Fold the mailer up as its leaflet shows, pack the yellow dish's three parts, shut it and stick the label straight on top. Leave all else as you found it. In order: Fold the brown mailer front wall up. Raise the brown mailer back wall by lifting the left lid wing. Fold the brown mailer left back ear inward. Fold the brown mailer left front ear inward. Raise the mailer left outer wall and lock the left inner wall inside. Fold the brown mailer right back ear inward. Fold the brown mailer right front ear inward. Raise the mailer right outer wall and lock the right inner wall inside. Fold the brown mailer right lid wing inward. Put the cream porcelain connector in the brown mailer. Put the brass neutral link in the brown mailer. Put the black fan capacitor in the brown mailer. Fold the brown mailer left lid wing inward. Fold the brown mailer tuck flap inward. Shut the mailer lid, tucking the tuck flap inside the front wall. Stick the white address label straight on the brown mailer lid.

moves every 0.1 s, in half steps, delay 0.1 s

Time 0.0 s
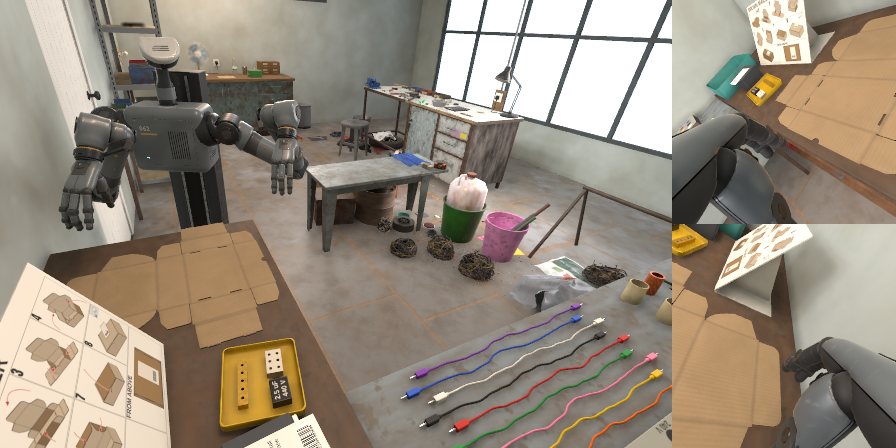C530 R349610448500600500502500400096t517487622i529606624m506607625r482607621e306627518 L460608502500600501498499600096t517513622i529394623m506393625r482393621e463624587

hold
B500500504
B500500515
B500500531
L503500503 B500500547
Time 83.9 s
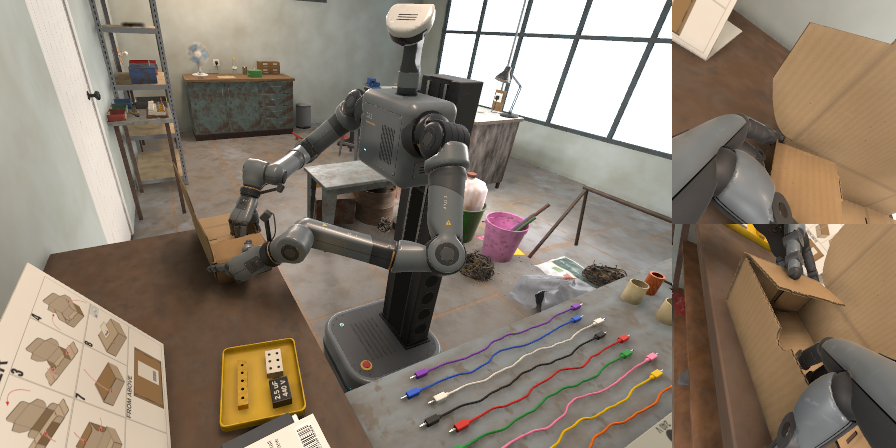C530 R435649483500600501467501406076t516483619i529607623m506544575r487540567e475608588 L436637439448541575567465566073t518513622i529391622m506456575r487460567e568614418

Ri500503498
Lt497499500i499507503
Rt499500500i500504498 Li499507503
R501506497503510497500 Li499508503
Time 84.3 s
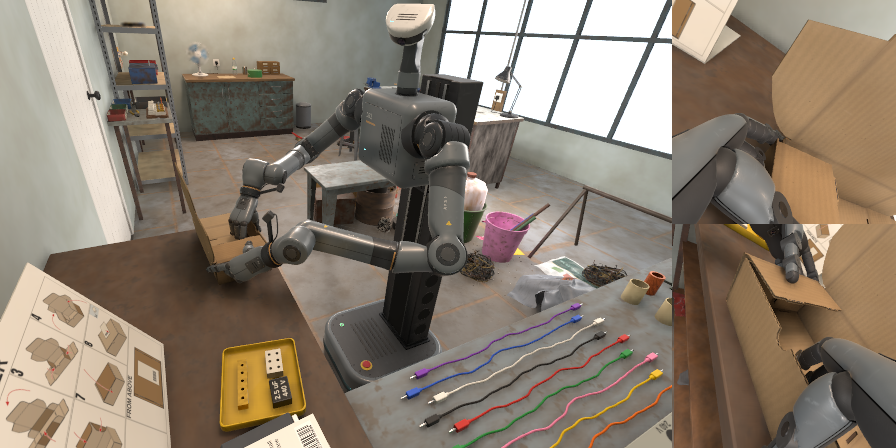C530 R435649483500600501467501406076t517483619i529607623m506544575r487540567e475608588 L436637439447541574567466566073t518513622i529391622m506456575r487460567e569615418

R501488491499534492500 Li499509503
R500468483494552489500 Lt497499500
R502454476489558489500i500503498 Li499507502
R502444478486554484500i500499500 Lt497497501
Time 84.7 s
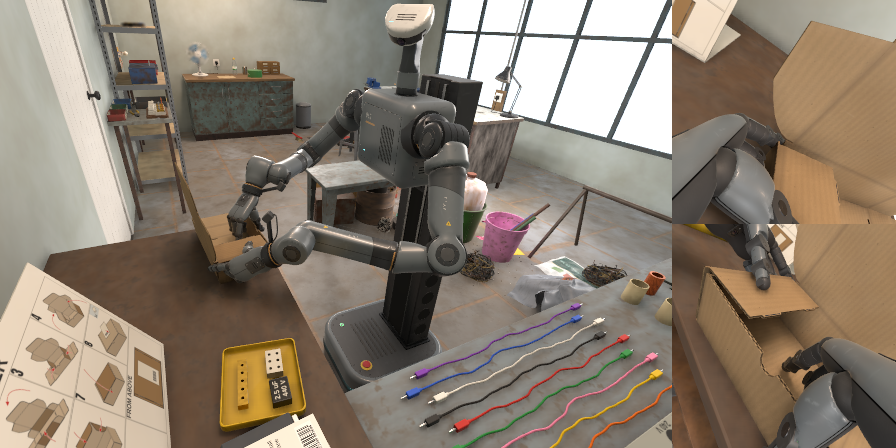C530 R436644480506600496443500418076t517483619i529607623m506544575r487540567e477611586 L436637439447541574567466566072t517515621i529397624m506456575r487460567e569615418

R503434480478546481500t500501501 Li500504501
R503432480472538476500t500503502 L500506500t498496501i500502500
R507432478468532476500t500504503 Lt498496501i500501500
R510446471471524479500 Li500500501
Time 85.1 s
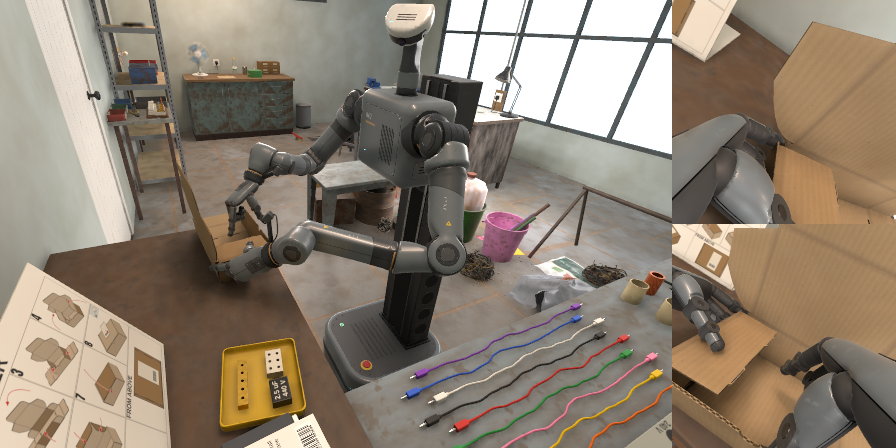C530 R437628474519594471417499444071t517486621i529602625m506544575r487540567e482617580 L436637439447541575567466566071t517515621i529398624m506456575r487460567e569615418

R519474459477514485500 Lt498495501i500499500
R524498449483504489500
R525512448486500492500 Li500501500
R520520456489500493500 Lt499496501
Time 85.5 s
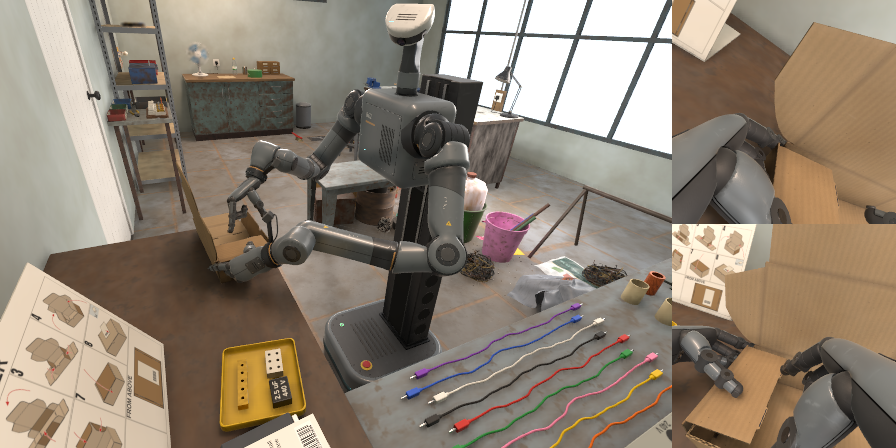C530 R442625465525587458414500449069t517487622i529602625m506544575r487540567e485620575 L436637439447541575567466566070t517513621i529397625m506456575r487460567e569615418

R512530476e511506494 Li500499499
R505540492497500499500 Li500498499
R500544500 Li500497499
R501536502 Lt498496501i500496498
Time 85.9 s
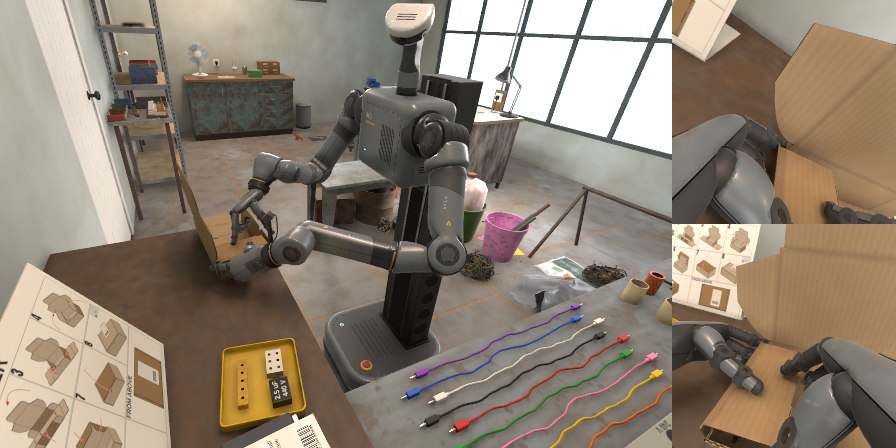C530 R444632460527585455414500449069t517487622i529602625m506544575r487540567e488621573 L436637439447541575567466566069t517513622i529398625m506456575r487460567e569615418

R503522501
Ri500504499 Li500496498
Ri500504498 Lt501502500
Ri500504498 Li500495498
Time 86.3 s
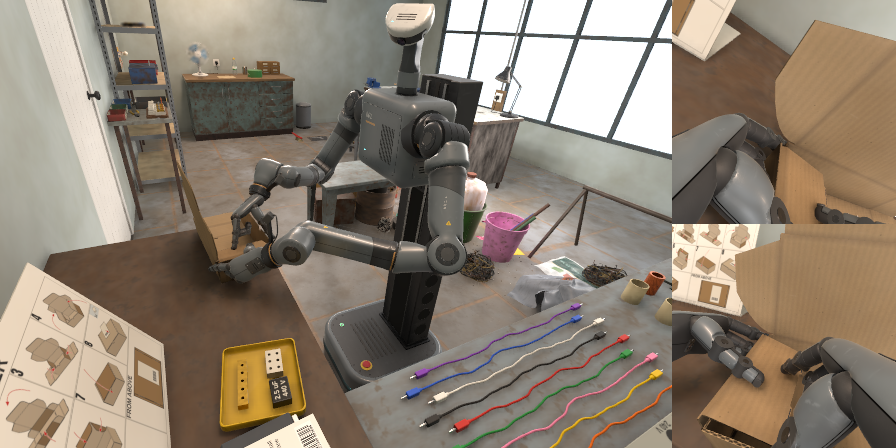C530 R444635460526585454414499449070t517487622i529604624m506544575r487540567e490622573 L436638439448541575567466566067t516510622i529397624m506456575r487460567e569615419

Ri500504498 Lt501502499
Lt501501500
Ri500505498 Li500498499
hold
hold
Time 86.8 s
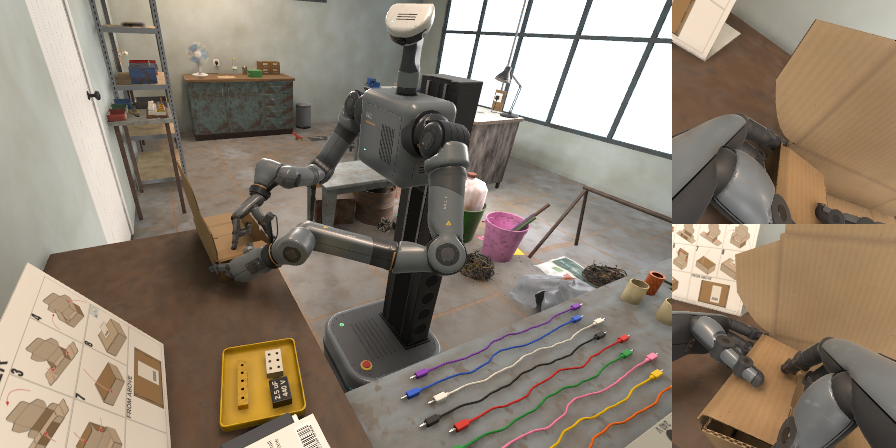C530 R444635460526585454414499449070t517487622i529604624m506544575r487540567e490622573 L436638439448541575567466566069t517513622i529397624m506456575r487460567e569615419

Ri500505498 L497498499503500497500i500499500
L491488488515500484500t500495502
L487480477526500473500t500489502
Ri500505498 L500482460521500477500
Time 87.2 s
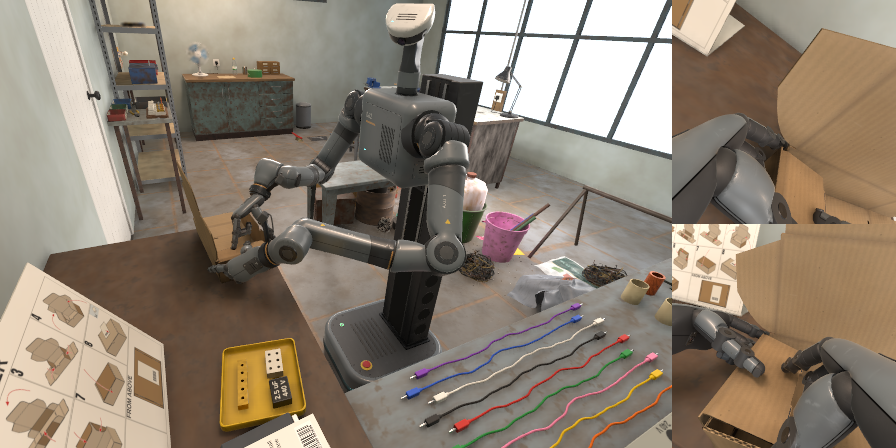C530 R444635460526585454414499449071t517487622i529605624m506544575r487540567e490622573 L435636438450539578564456563067t517510623i529397624m506456575r487460567e567613417

L518492444t500489500
L531502446492504501500t500490500
Ri500502499 L535506457479508506500t500491500
L534514483466514511500i499512502m500500499r500500499
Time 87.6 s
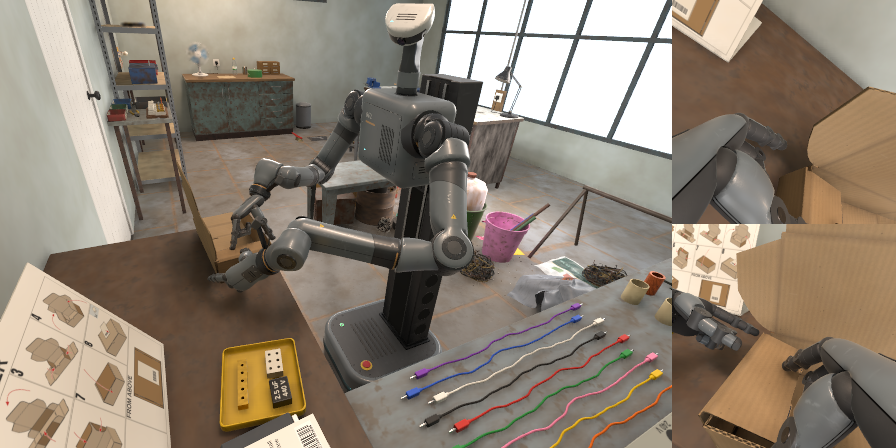C530 R444635460527585454414499449072t517487622i529608623m506544575r487540567e490622573 L440635427454540579562451561053t517496624i529397624m506456575r487460567e568607410

Ri500501499 L533518507455518512500i500504501m500501500r500500501
Ri500501499 L535520519452518514500i499507500m500500501r500500501
Ri500501499 L534520522450518514500i499508499m500500501
L529520527452518514500i499509499
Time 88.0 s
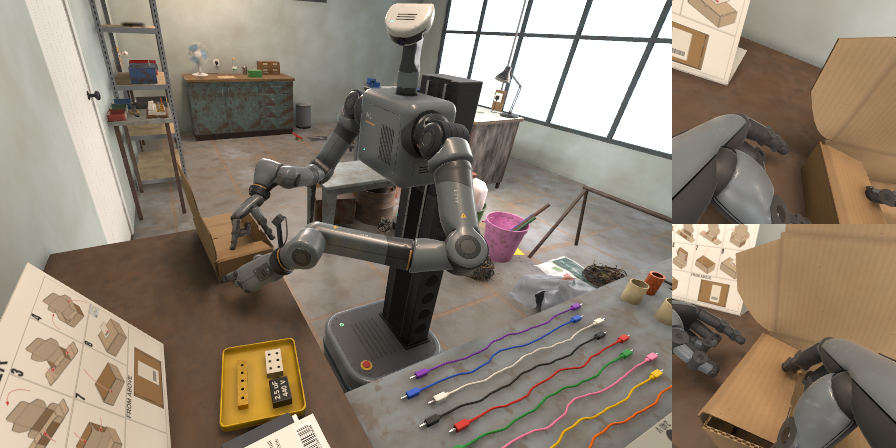C530 R444635460527585454414499449071t517487622i529606623m506544575r487540567e490622573 L447640428459561567573478564044t517492624i528405626m506456575r487460567e576606410

R500502500i500501499 L521518533458516513500t500501500r500500499
L506512534475510507500t500487499i499509501m500500498r500500498
Ri500501499 L492506531491504503500t500501499i500502500m500500499r500500499
L483502530t500497500i500507500
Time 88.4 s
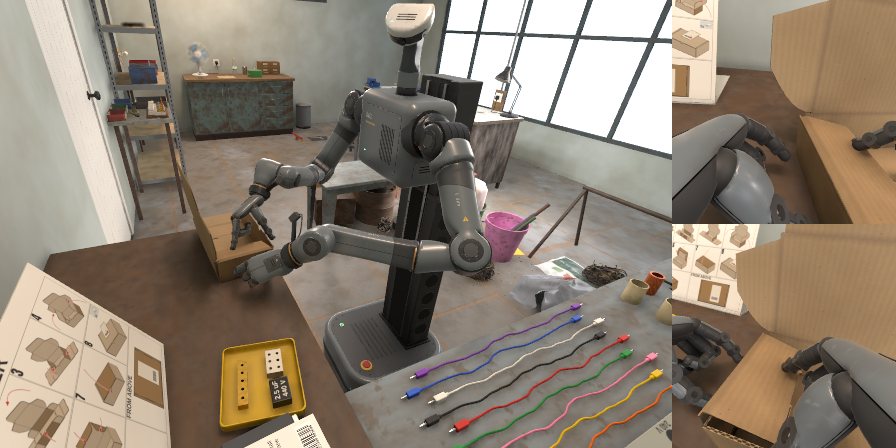C530 R444635460526585454414499449071t517487622i529606624m506544575r487540567e490622573 L451643434460574554580500560034t517486624i527416626m506456574r487460566e580609413

Ri500501499 L484502525500500500500t499506500i500499499m500500501r500500501
L490500514t500503500
Ri500502499 L496498508t500503500
Ri500503498 Li500497500
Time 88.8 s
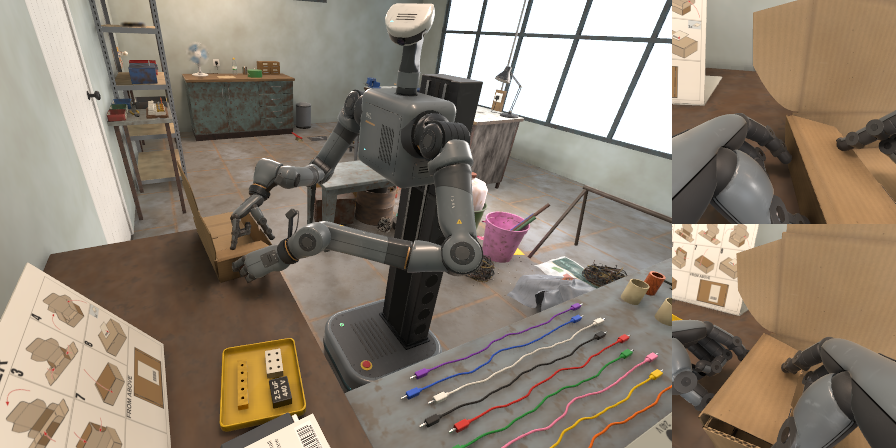C530 R444635460526585454414499449071t517487622i529605624m506544575r487540567e490622573 L448643438460574553580500560036t516490624i527418625m506456575r487460567e577612416

hold
Ri500504498 Lt501502500i500497501
R507510506501498497500
R512520510502498495500i500504498 L496500501
R517526506504498492500i500503498
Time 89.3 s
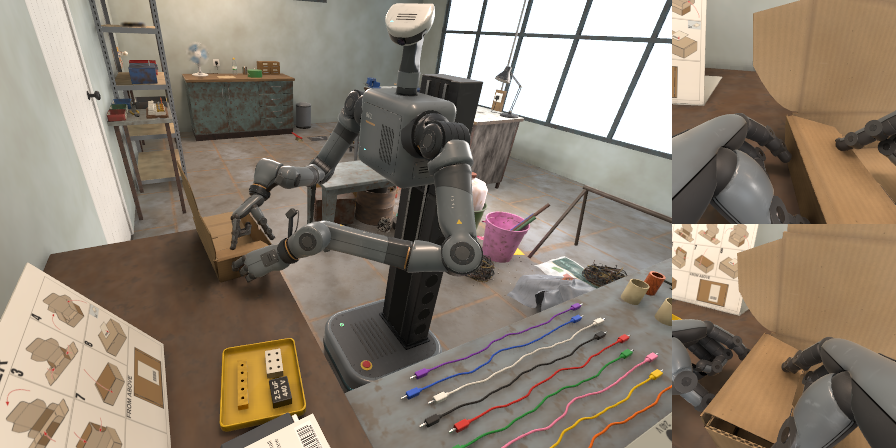C530 R444636461527585454414500449072t517487622i529607623m506544575r487540567e490622574 L448643439460574554580500560039t516492624i527416625m506456575r487460567e577612416

R519528499504500492500 L497500499500502500500t501497500i500502500
R521526492504500494500 L497500499t501490500i500508499m500500497r500500498
R523524487504498494500i500501499 Lt501483499i499515498r500500497
R522522483i500501499 L498500501t499502500i500498500m500500501r500500501
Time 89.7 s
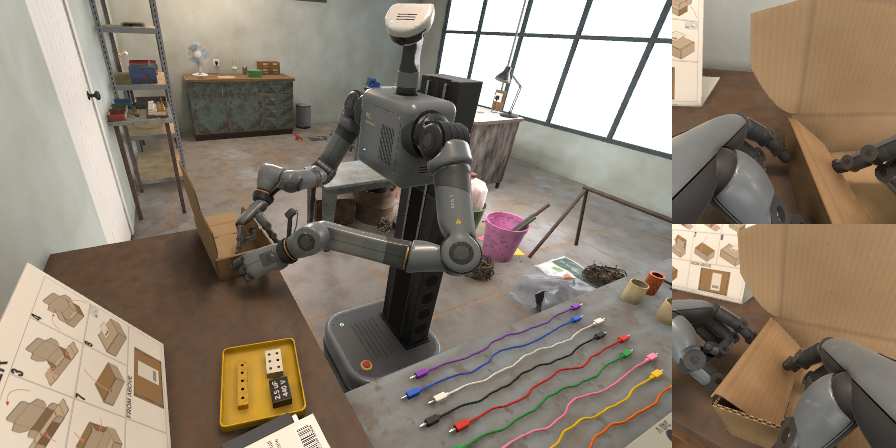C530 R448641461530585456414504449073t517487622i529608622m506544575r487540567e492624574 L447643439460574554581500559036t517489624i527418625m506456574r487460566e576612416

R516518481i500501499 Li501493500m500500502r500500502
R512512481502500499500i500501499 L495500504t499510500i501489500
R510506481i500501499 L495500508i501492500
R512504481i500501499 L493500511
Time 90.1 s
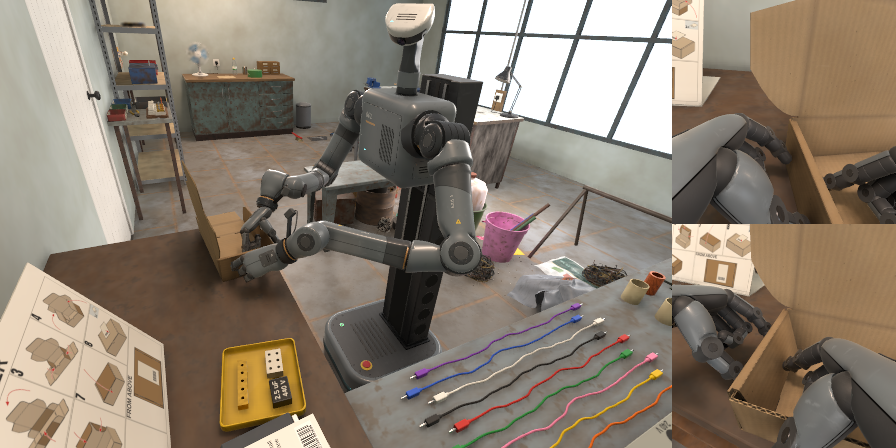C530 R451644458531585457414506450073t517487622i529608623m506544575r487540567e494625572 L447643438460574554581500559035t516489624i527418625m506456575r487460567e576612416

R516504479 L491500516t502503500i501494500
R518504474 L490500519t503504500
R519504471i500499500 L489500521t504505501
L489500521t504506501
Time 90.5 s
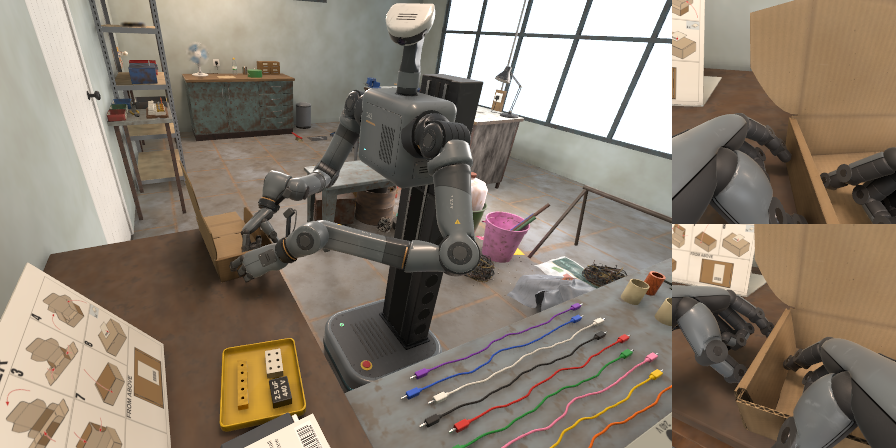C530 R452644456529585456412506452073t517487622i529610622m506544575r487540567e495625570 L447643438460575553580500560036t514488623i527416625m506456575r487460567e576613416

Ri500498500 Lt505506501
Ri500498500 Lt505506500
Ri500497500 Lt506507500
R511502489 Lt507509500i501495500
R506502498i499497501 L499500509t507510500e500494494
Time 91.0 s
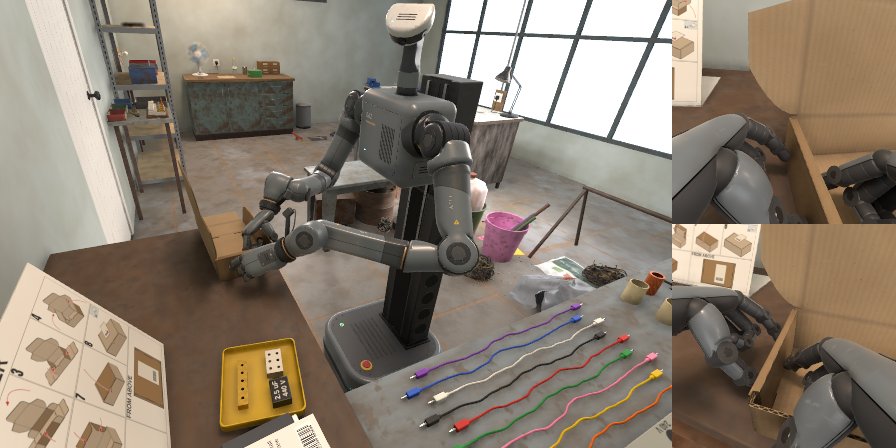C530 R453645455529585456412506453073t517487622i529609622m506544575r487540567e495625569 L446643439460575553580500560037t514489623i527415625m506456575r487460567e575613417

R500502506i499496501 L504500500t507510500e504490488
R496502512 L505498492t506508500i500495501e507490489
R491500516 L509496484503502501500t501502500i500500501e511488489
R492498514 L512480476514504508500t497492500i499509500m500500499r500500499
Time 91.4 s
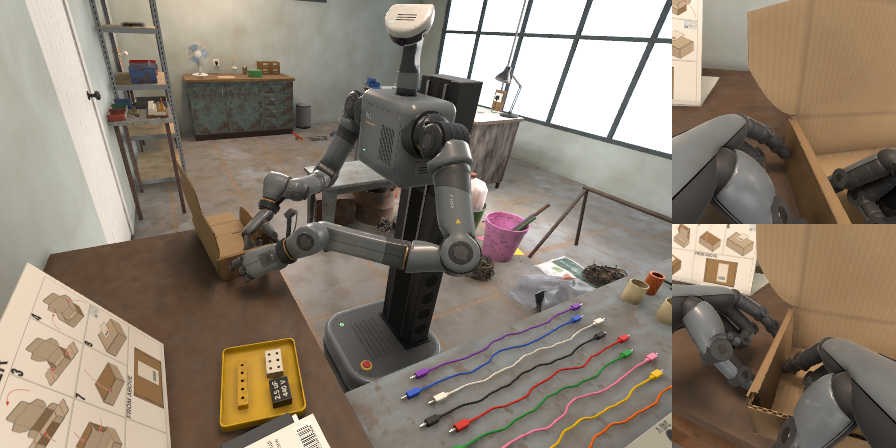C530 R452645457531585457414507450070t517487622i529602625m506544575r487540567e494625571 L447643438460574554581500559050t521500624i528409625m506456575r487460567e577610414

L512462476525508516500t497480500i499519499m500500497r500500497
R498500501 L501448491534510522500t497496500i500500499m500500501r500501500
L489446511539510524500i500495500m500500501r500500501
L478460527531508520500i501492500m500500502
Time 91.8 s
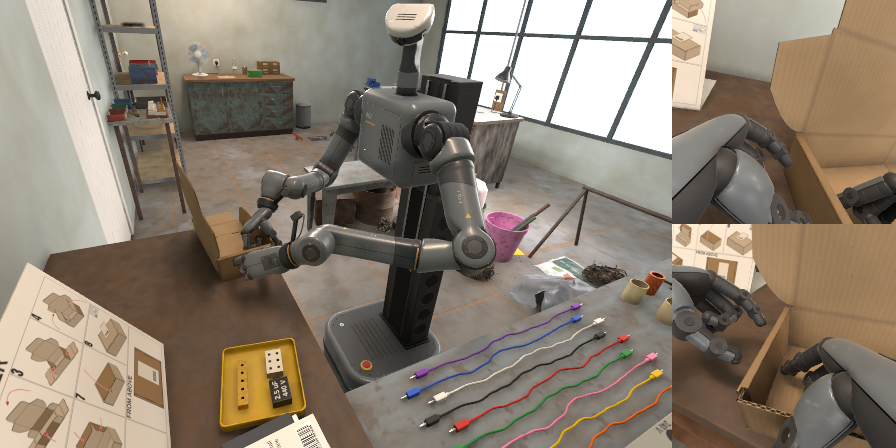C530 R452645458532585458414507449069t517487622i529602625m506544575r487540567e494625572 L449636435457560567584500554031t518487624i526422625m506456573r487460565e580605409

L477482536518504513500
L479500536
L483510530503500501500
L491516516
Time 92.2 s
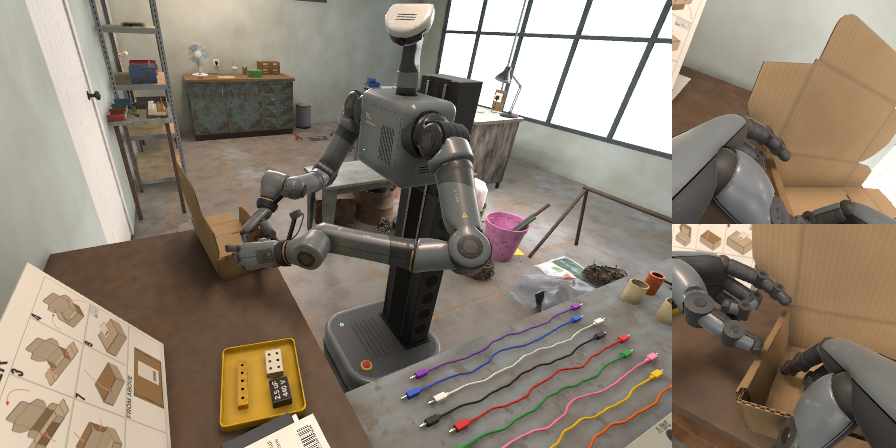C530 R451645458532585458414507449069t517487622i529602625m506544575r487540567e494625572 L444630442454544577586500551041t517493624i527414625m506456575r487460567e577606410

L498520505
L500520500
L500520500
R500500500 L501524502t497500500
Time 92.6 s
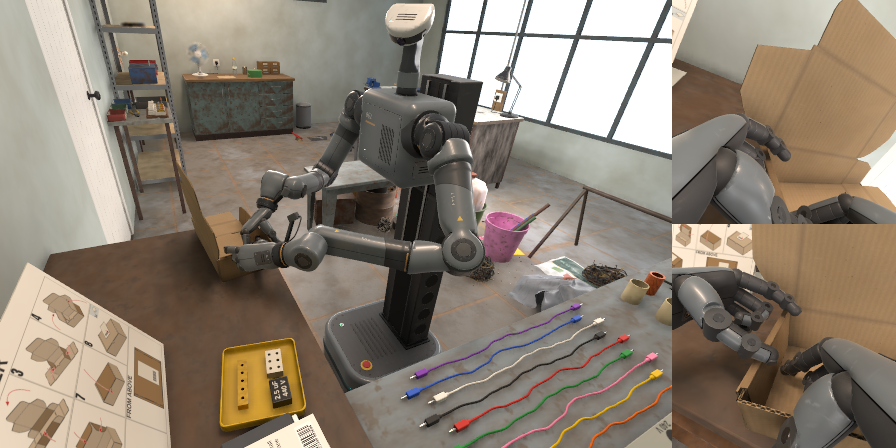C530 R452645458532585458414507449069t517487622i529602625m506544575r487540567e494625572 L443633444454543577586500551041t519493624i527414625m506456575r487460567e576608412

L500526500t495500500
Lt492501500
L502520499t491501500
L502518499497500499500
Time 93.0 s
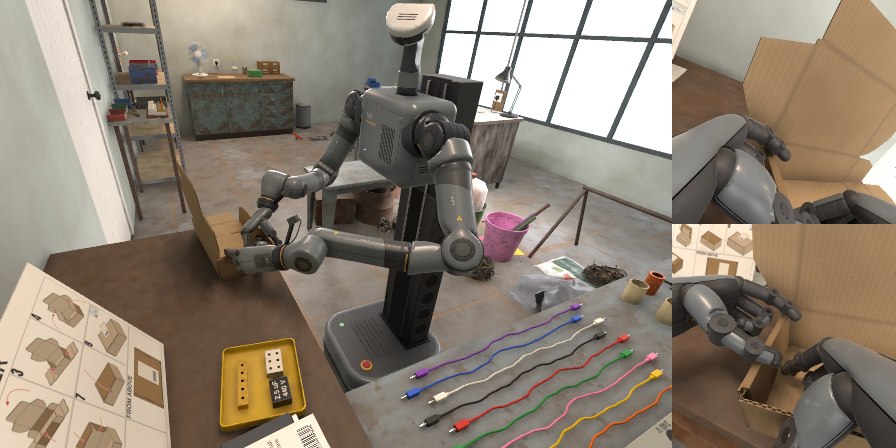C530 R452645458532585458414507449069t517487622i529602625m506544575r487540567e494625572 L443635445454543578586500551041t524493624i527414625m506456575r487460567e575608412

L502516499t489501499
L502502499t488501499
L502488499t487501499
L499478498t486501499
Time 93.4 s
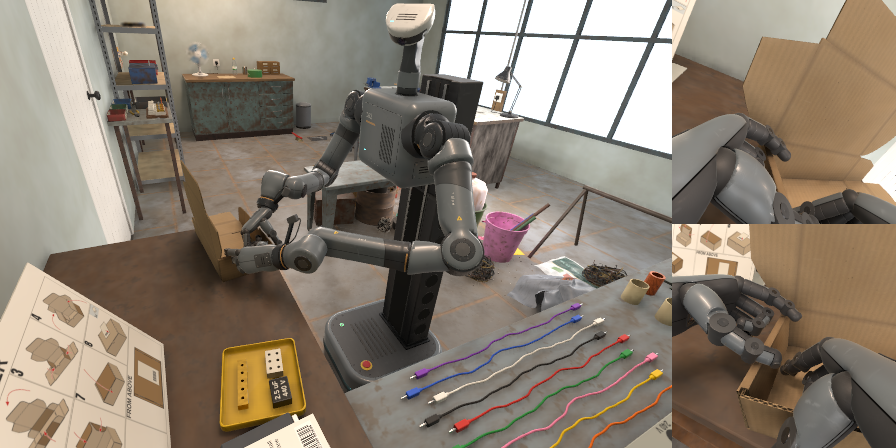C530 R452645458532585458414507449069t517487622i529602625m506544575r487540567e494625572 L443634445454543578586499551041t522493624i527414625m506456575r487460567e575608412

L499472498
L502480499
Lt504500500
Lt507500501
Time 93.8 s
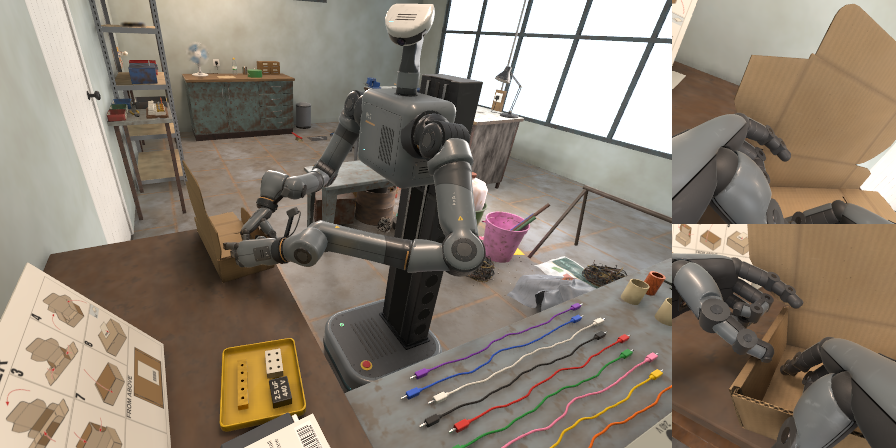C530 R452645458532585458414507449069t517487622i529602625m506544575r487540567e494625572 L443630444454544577586500551042t509494623i527414625m506456575r487460567e576608412

Lt507500501
hold
hold
L501498502
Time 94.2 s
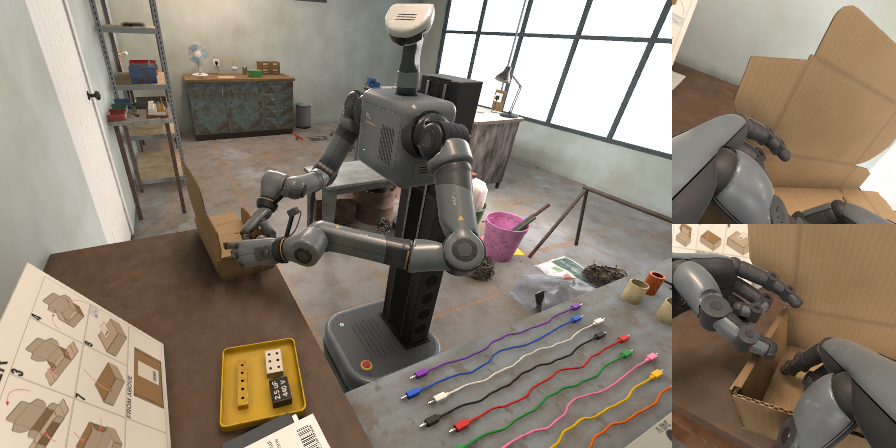C530 R452645458532585458414507449069t517487622i529602625m506544575r487540567e494625572 L443630445454544577586500551042t516494624i527414625m506456575r487460567e576608412

hold
L501498502
hold
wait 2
R484490527512490510500t500505502i500497500 L502490499t501507500i501493500
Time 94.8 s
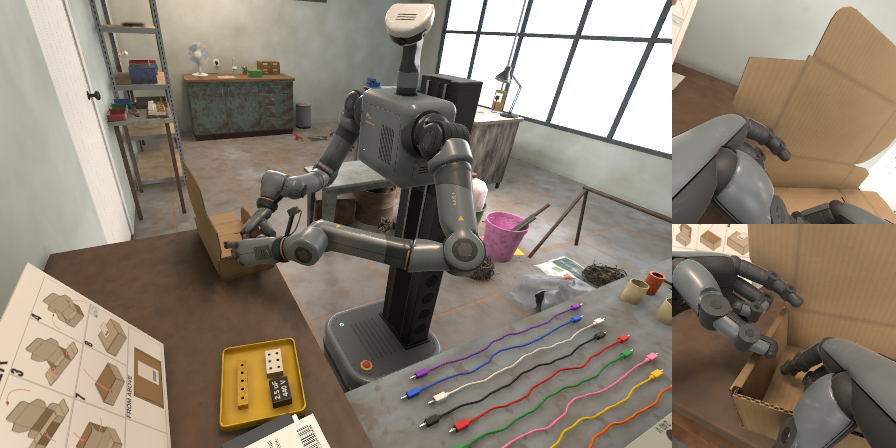C530 R452645458532585458414507449069t517487622i529602625m506544575r487540567e494625572 L443629445454544577586500551042t516494624i527414625m506456575r487460567e576608412

R468482552525480523500t500511502i499491500 L504482500497500499500t500512500i501487500
R464476563531474527500t500511502i499491500 L513480501489502493500t500516499i501485500
R465474560531476525500t500510500i499493498 L527482503481504488500t500513498i501488499
R470452552521484518500t500511500i499493499 L532482501478504487500
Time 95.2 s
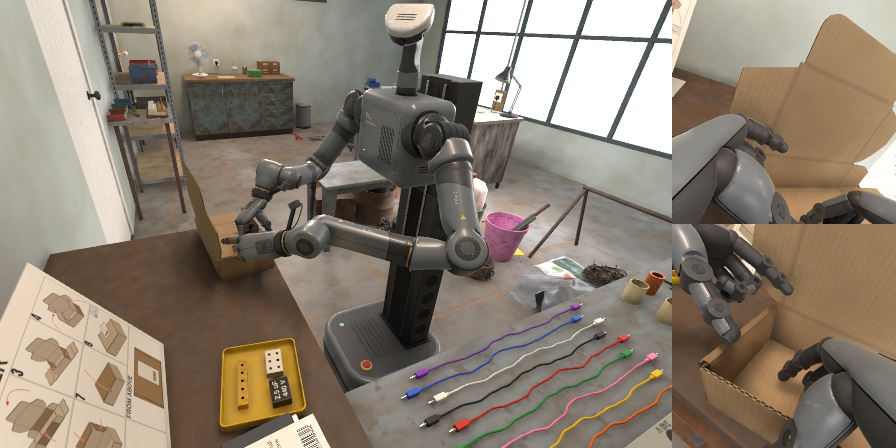C530 R445641469522595478422504438053t517498624i528591626m506544575r487540567e486620577 L445626445456550575586500550064t516508623i529399625m506456575r487460567e577607411

R476428545512494510500t500510500i499490500 L532484501478504487500i500497499
R476416543503502503500t500511500i500494500e469470520 L533486503477504485500
R471420547499504496500t500503500i500495500 L531484503477504485500
R460444564491506488500t500502500i500497500 L529484504478506487500e503460473
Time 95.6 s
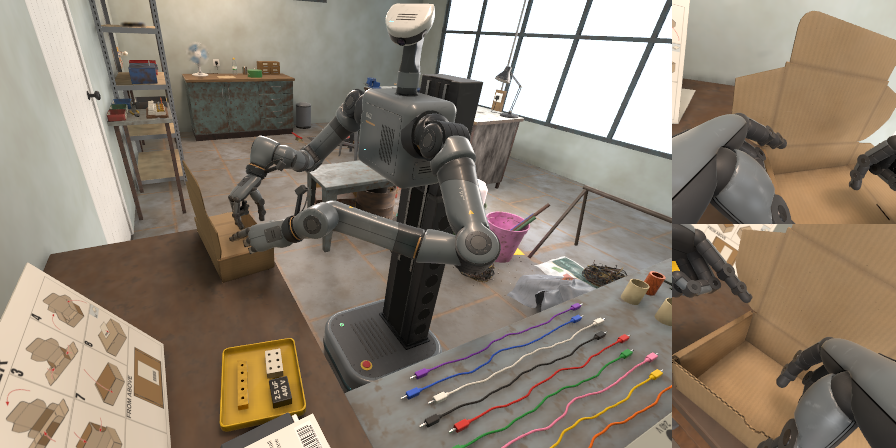C530 R439626479516598485423503436036t517510624i527582625m506544575r487540567e479613582 L453623445464566566588499548071t517513622i529395624m506456575r487460567e580602407

R448470579485508482500t500502500i500497500 L531486503478506487500
R443486587482508479500t500502500 L532486505477504485500
R441494588482506481500t500502500 L525488510475504484500
R437504572495502487500i500497500 L499506539468506482500
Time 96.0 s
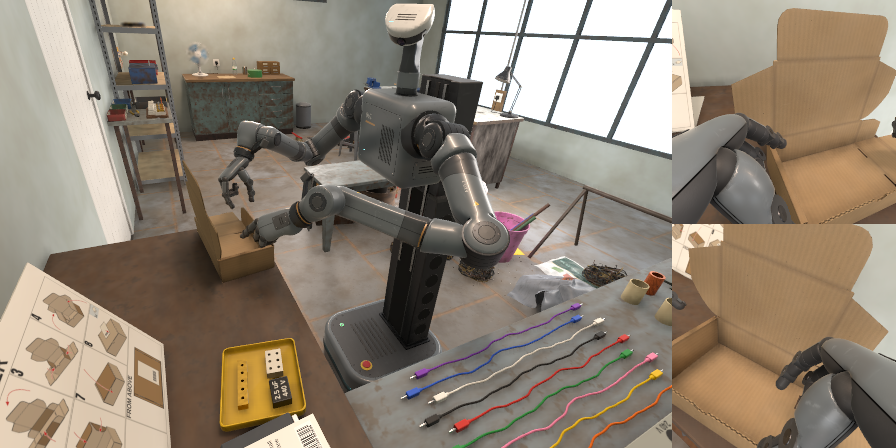C530 R428620496528592473421506439033t517512624i526579625m506544575r487540567e480611591 L460621445474579555589497546071t517513622i529395624m506456575r487460567e581594402

R432514553509498495500t500505499i499493499m500500498r500500498 L469522567461508480500
R429520544515494499500t500500499i500499500m500499500r500500499 L453530581456510478500
R429522544515492499500t499500500i500503500m500500501r500500501 L453530586454510479500
R432520547515494499500t500499500m500500501r500500501 L457530586453510481500
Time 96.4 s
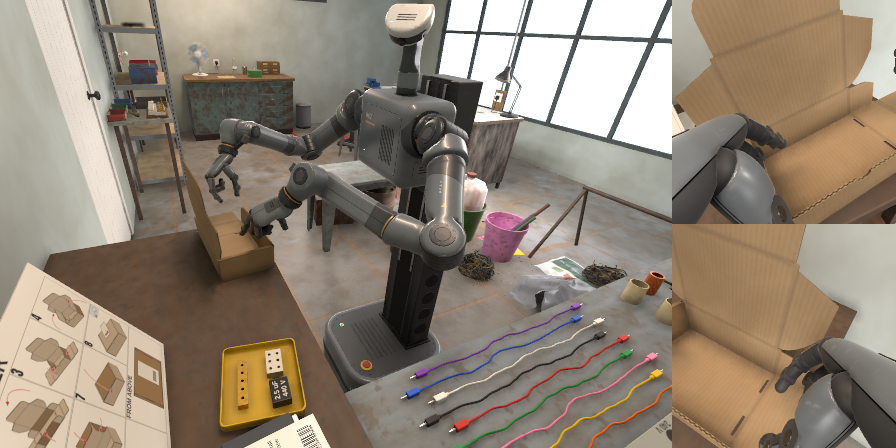C530 R413623508532592479423513438029t517514623i526576625m506543574r487540566e477606595 L454626458490595530591497541071t517513622i529395624m506456575r487460567e560597403

R434518546516494498500 L462532580455508483500
R435518543516494498500 L471544554469506486500
R434520540515494499500 L481558524485504493500
R441526520511494500500 L489566504e494510513
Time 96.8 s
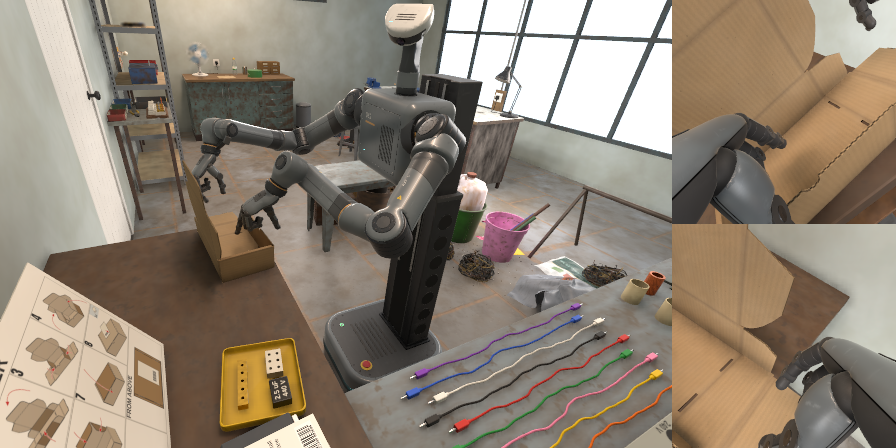C530 R398627518535593491426521436031t517514623i526579625m506544575r487540567e469600592 L446635471503600502593497537071t517513622i529395624m506456575r487460567e534598415

R452530497507496502500 L494562496500500500500
R461534480 L498552494
R466536472 L499542496
R470538471 L498536501
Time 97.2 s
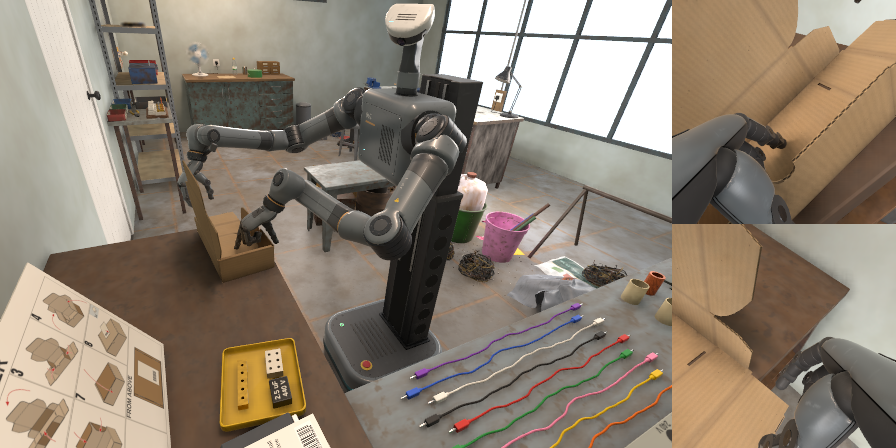C530 R388634517535594496428524435031t517514623i526579625m506544575r487540567e463596584 L445647471503600501593496537071t517513622i529395624m506456575r487460567e534601417

R474534471 L498530501
R484520480 L502524499
hold
Li500502501
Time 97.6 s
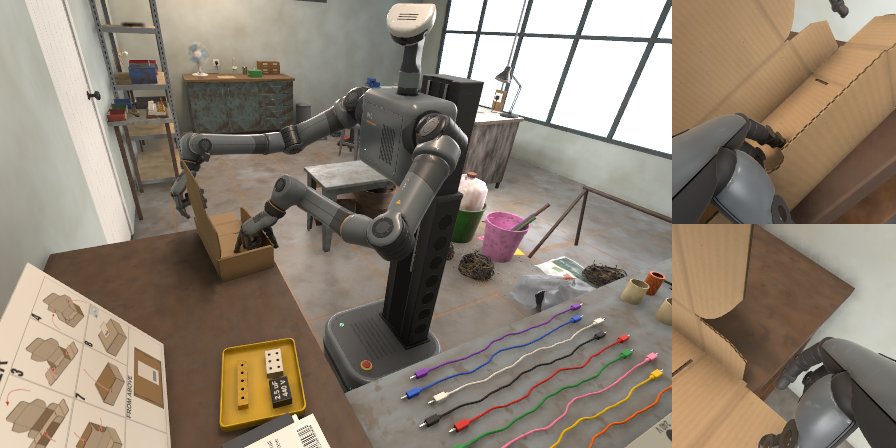C530 R384639512535594496428524435031t517514623i526579625m506544575r487540567e461594575 L445650471500600501593500537072t517513622i529393623m506456575r487460567e535603418

hold
hold
hold
R494504500 Li500502501
R492504501 Li500503501
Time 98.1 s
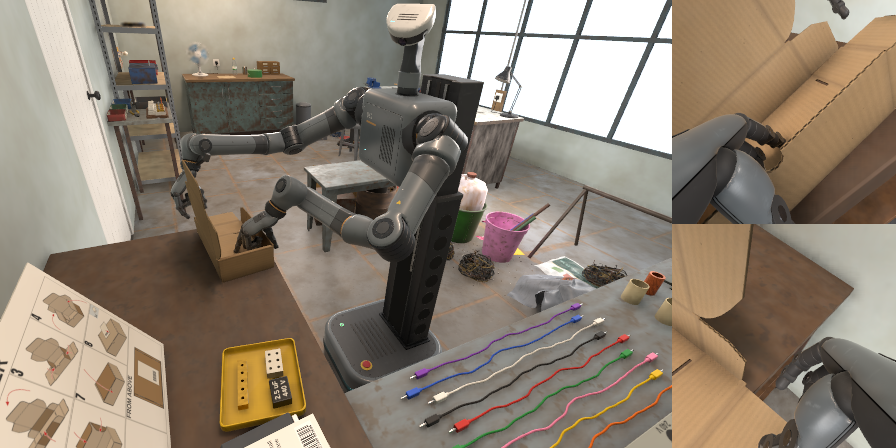C530 R384639512534594496428524435031t517514623i526579625m506544575r487540567e461595575 L445650471499600501593500537071t517513622i529394623m506456575r487460567e535603418

R493504498
hold
hold
hold
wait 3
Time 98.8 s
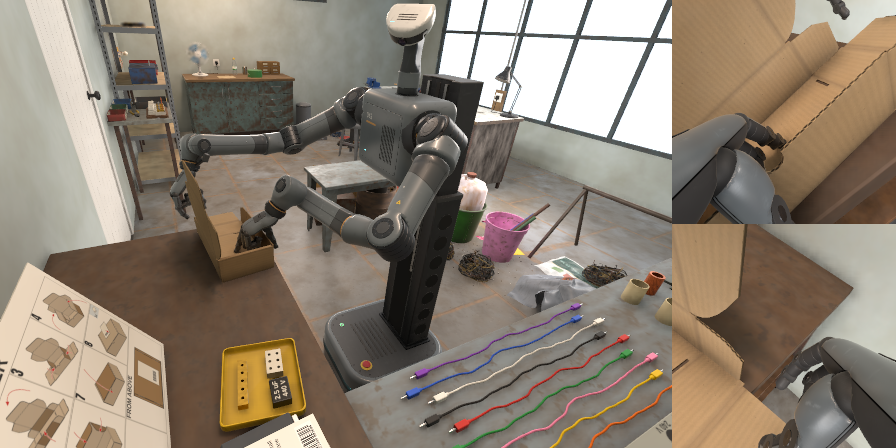C530 R383639512534594496428524435031t517514623i526579625m506544575r487540567e461594575 L445650471499600501593501537071t517513622i529395624m506456575r487460567e535603418

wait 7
R500520496
R505538492
R507546489502502499500
R507542491
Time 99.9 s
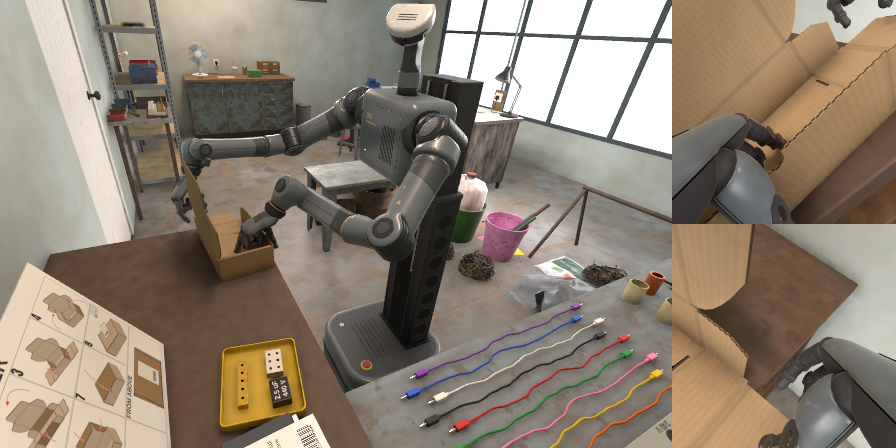C530 R384644511534594496428524435031t517514623i526579625m506544575r487540567e461596574 L445650471499600501593501537071t517513622i529395624m506456575r487460567e535603418

R515528501500504500500 L504520494501506491500
R524510512500506500500 L507520491501510491500
R530502517500510500500 L511518489501512491500
R531502514499512498500 L512518487501512491500
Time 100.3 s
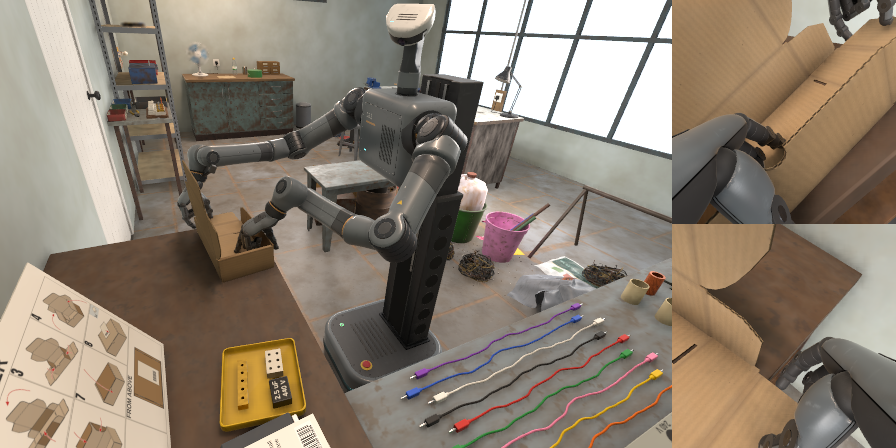C530 R388648512534594495425524438032t517514623i527580625m506544575r487540567e464600577 L445650470499600501595501533071t517513622i529394623m506456575r487460567e536602417

R531504514499514498500 L512518485501512491500
R533502513500514500500i500496500 L511518483501512491500
R533502513500514500500 L511518483499510492500
R529502510497514497500i500494500 L510518486499510492500
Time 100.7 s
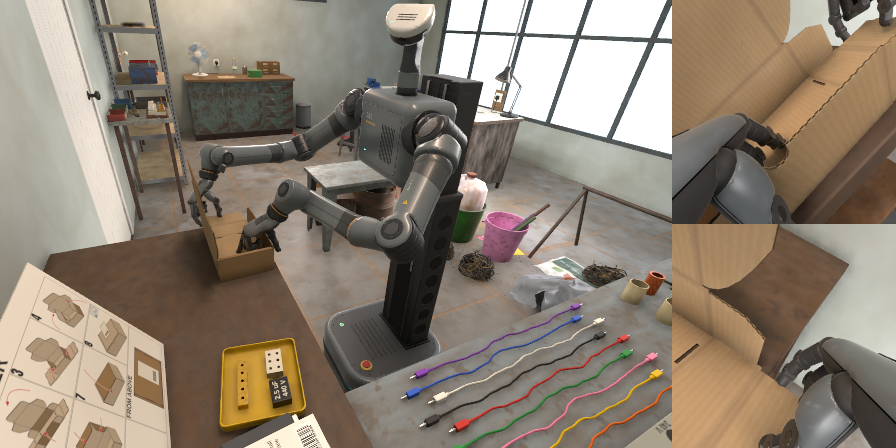C530 R395648516533594491419523447033t517514623i527583625m506544575r487540567e470604585 L447650468499600501597501523071t517513622i529395624m506456575r487460567e539601413

R515496501480514492500 L507518489
R499488492464516488500i499493500
R493484486455516487500
R490484485455516487500i500497500
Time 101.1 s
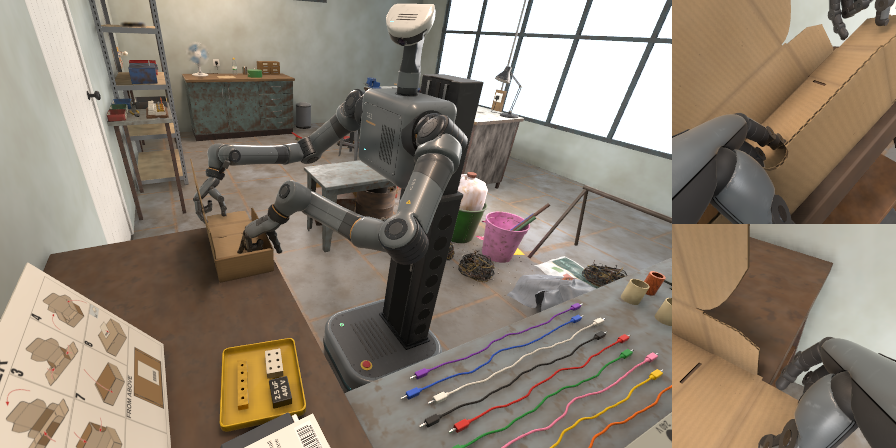C530 R398646515536588470414519453030t517514623i526577625m506544575r487540567e476608590 L448650467499600501598501519071t517513622i529395624m506456575r487460567e541600412

R495486476462514489500i500502500
R503486467469512492500i500503500
R512486457483508496500
R519490459495502498500
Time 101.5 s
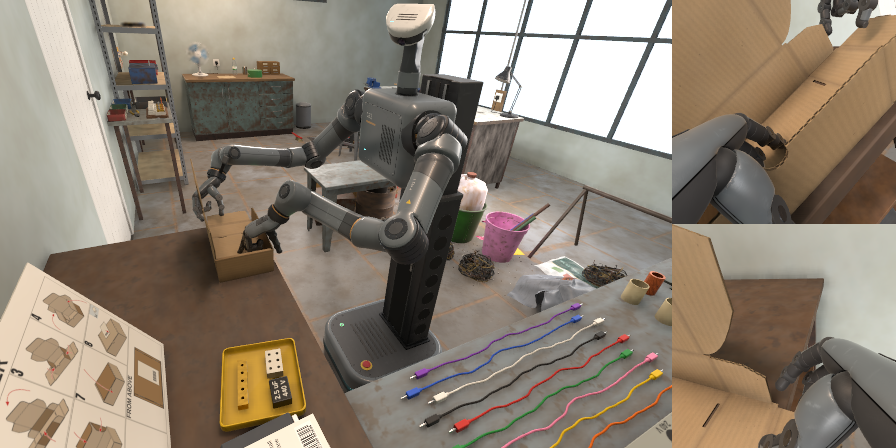C530 R399641507538574444411514457031t517514623i526578625m506544575r487540567e481613588 L448650467499600501598501519071t517513622i529395624m506456575r487460567e541600412

R534496481499496503500 Li500502500
R547502506499492509500
R555502511500488511500 Li500501500
R558502502499486513500
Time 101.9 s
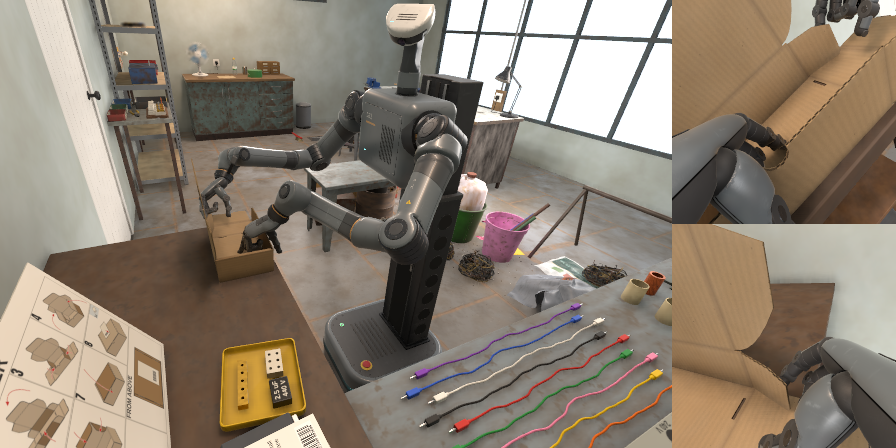C530 R407641506537575445412510454032t517514623i527580625m506544575r487540567e485615590 L448650467499600501598501519070t517513622i529396624m506456575r487460567e541600412

R554504484499484513500 Li500500499
R550506469497482514500i500498500 Li500499499
R538504454495484521500 Li500498499
R527504447495486526500i500498500
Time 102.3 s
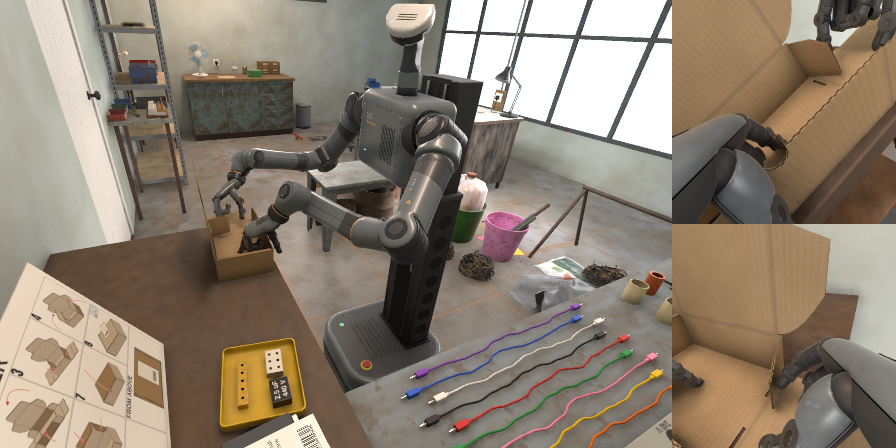C530 R419641502534578448417499444031t517514623i527580625m506544575r487540567e493618595 L448650467499600501598501519070t517513622i529396624m506456575r487460567e541600412

R511502443490490536500 Li500497498
R497500441486494544500i500499500
R484502444486500542500 Li500497498
R476502451487504535500i500501500 Li500497498
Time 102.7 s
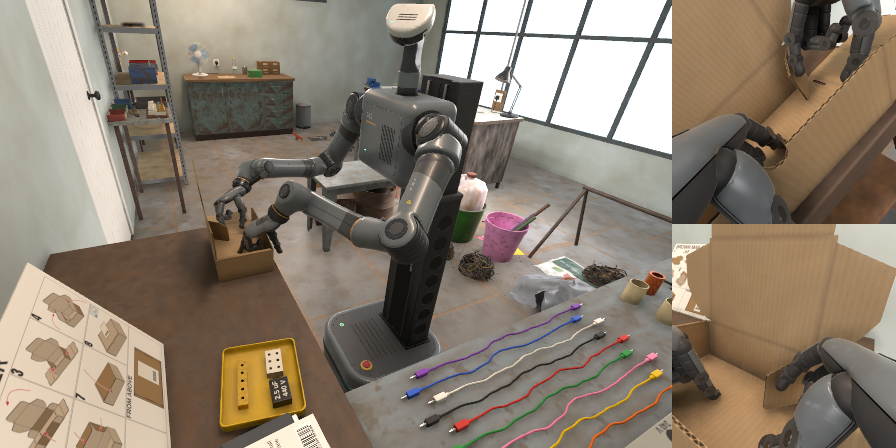C530 R420641490515581443425471440030t517514623i526577625m506544575r487540567e497622591 L448650467499600501598501519071t517513622i529394624m506456575r487460567e541600412

R480502469492504520500 Li500497498
R493502492500500504500i500502500 Li500497498
R510502526506498483500i500502500 Li500496498
R521504550513498461500i500502500
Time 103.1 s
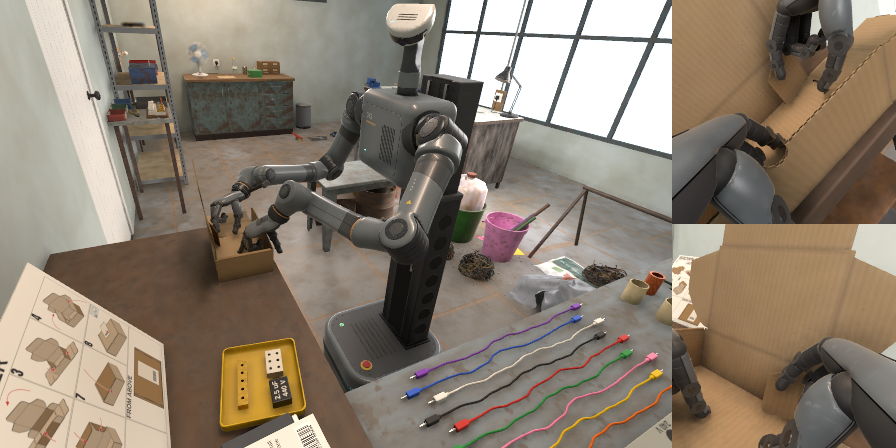C530 R418641487508580441427464442030t517514623i526578625m506544575r487540567e499623589 L448650467499600501598501519071t517513622i529394623m506456575r487460567e541600412

R513506559516500451500i500502500
R498502558514504452500 Li500496498
R477502560510510458500
R461502557508516469500i500499500
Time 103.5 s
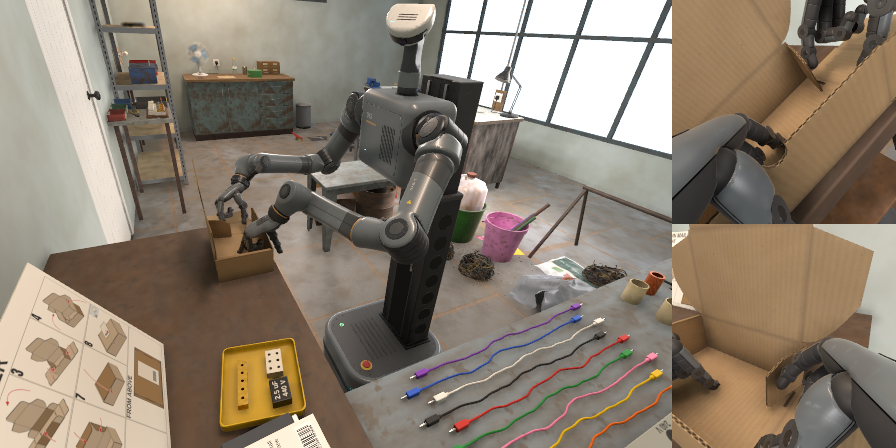C530 R420641501533579448418496442031t517514623i527580625m506544575r487540567e494619594 L448650467499600501598501519072t517513622i529393623m506456575r487460567e541600412

R469500537504512483500i500499500
hold
Li500496497
hold
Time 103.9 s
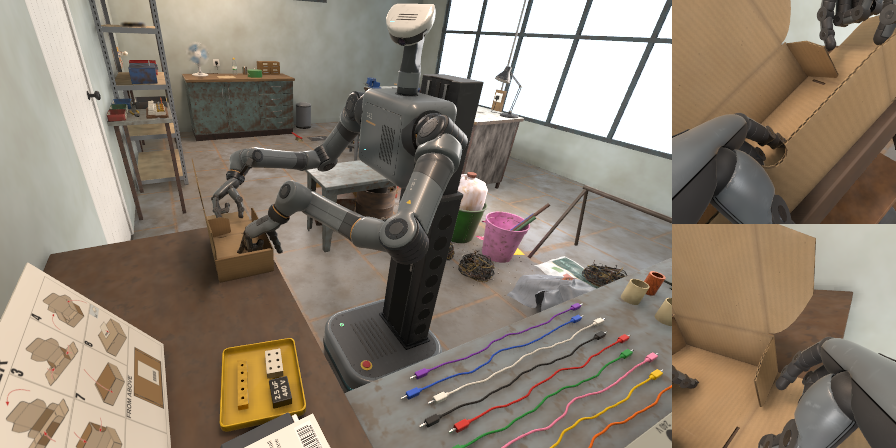C530 R416641505536577447415503447031t517514623i526579625m506544575r487540567e492617595 L448650467499600501598501519072t517513622i529393623m506456575r487460567e541600411

hold
hold
hold
R497504497 Li500495497
hold
hold
hold
hold
hold
hold
hold
hold
hold
hold
hold
hold
hold
hold
Li500496497
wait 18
R503494514505508519500 Li500496498
